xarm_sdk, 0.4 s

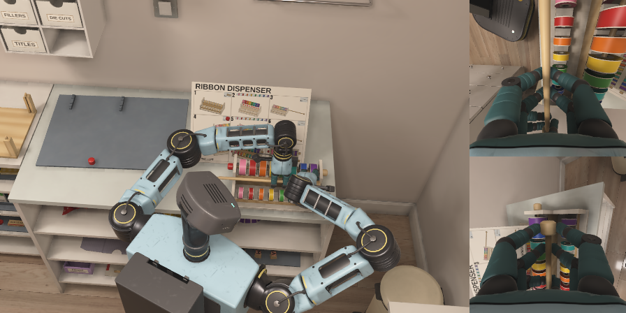R 537 -132 158, 70 2 -71, -67 -31 -67, 19, tips 18 -17 132, 19 18 133, -19 9 131, -19 -9 131. L 493 -39 148, -6 -3 -100, 90 42 -7, 0, tips 19 3 130, 19 -7 131, -19 -6 131, -19 3 131. Base. Camera -501 -384 1544, 57 29 -77, 48 -88 2
right.set_servo_cartesian([536.7, -132.4, 158.2, -136.8, -11.6, -76.1])
right.set_gripper_position(143)
right.move_thumb(18.0, -16.6, 131.7)
right.move_index(18.6, 18.3, 132.6)
right.move_middle(-18.6, 9.3, 131.1)
right.move_ring(-18.6, -8.7, 130.9)
left.set_servo_cartesian([492.5, -39.4, 148.2, -176.0, 0.0, 114.9])
left.set_gripper_position(0)
left.move_thumb(18.7, 3.3, 130.2)
left.move_index(18.6, -6.7, 130.8)
left.move_middle(-18.6, -5.5, 130.5)
left.move_ring(-18.6, 3.5, 130.5)
base.move(0.0, 0.0, 0.0)

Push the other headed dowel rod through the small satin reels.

right.set_servo_cartesian([536.6, -132.4, 158.1, -136.8, -11.6, -76.1])
right.set_gripper_position(26)
right.move_thumb(18.2, -5.8, 127.7)
right.move_index(18.6, 2.4, 127.5)
right.move_middle(-18.6, 8.3, 130.7)
right.move_ring(-18.6, -8.2, 130.6)
left.set_servo_cartesian([492.6, -39.4, 148.3, -176.0, 0.0, 114.9])
left.move_thumb(18.7, 0.3, 126.8)
left.move_index(18.6, 3.3, 124.3)
left.move_middle(-18.6, 3.5, 124.0)
left.move_ring(-18.6, -5.0, 124.0)
base.move(0.0, -0.1, 0.0)
